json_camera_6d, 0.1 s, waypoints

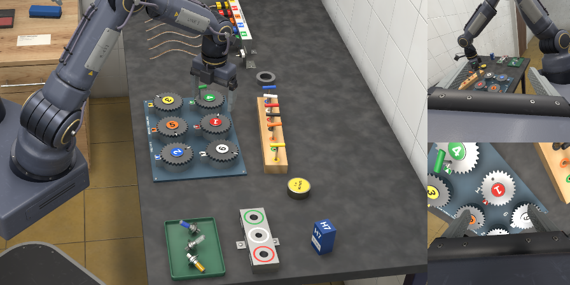R -2 -117 1931, -3 77 64, 84 36 -40, 104. L -368 -413 1915, 63 56 -54, -77 57 -29, 110. Camera 1271, 3 -77 -63
{"right": {"position": [-0.002, -0.117, 1.931], "rotation": [0.535, -0.524, 0.663, 0.844, 0.362, -0.395], "gripper": 0.104}, "left": {"position": [-0.368, -0.413, 1.915], "rotation": [-0.147, -0.598, -0.788, -0.766, 0.573, -0.292], "gripper": 0.110}}

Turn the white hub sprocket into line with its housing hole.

{"right": {"position": [0.007, -0.097, 1.907], "rotation": [0.395, -0.574, 0.717, 0.918, 0.273, -0.287], "gripper": 0.104}, "left": {"position": [-0.368, -0.413, 1.915], "rotation": [-0.148, -0.597, -0.788, -0.766, 0.574, -0.291], "gripper": 0.110}}
